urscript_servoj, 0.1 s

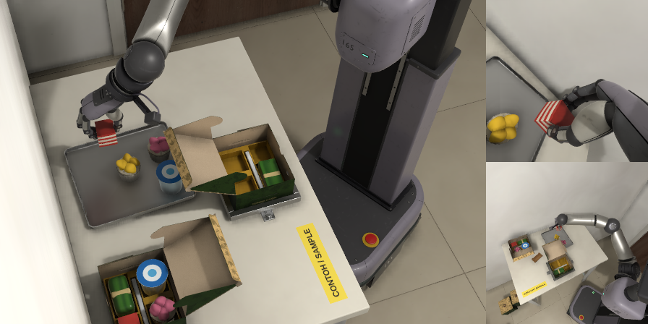R joints 128 27 40 70 98 69 -111, 628 -239 130, -11 -5 -99, 78 -62 -5, 27, tips 12 18 105, 20 57 106, 6 58 106, -8 34 55. Torso joints 689. Base. Camera 1173 498 1311, -46 -34 -82, -64 77 4
servoj([2.2352, 0.4758, 0.6992, 1.2152, 1.7030, 1.2029, -1.9334])
rq_move(170)
set_thumb([0.012, 0.018, 0.105])
set_index([0.020, 0.057, 0.106])
set_middle([0.006, 0.058, 0.106])
set_ring([-0.008, 0.034, 0.055])
set_torso([0.689])
set_base([0.000, 0.000, 0.0000])

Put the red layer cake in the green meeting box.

servoj([2.3255, 0.4414, 0.7645, 1.2223, 1.7965, 1.3449, -1.9791])
rq_move(218)
set_thumb([0.013, 0.022, 0.104])
set_index([0.020, 0.054, 0.105])
set_middle([0.006, 0.056, 0.105])
set_ring([-0.008, 0.034, 0.054])
set_base([0.000, 0.000, -0.0001])
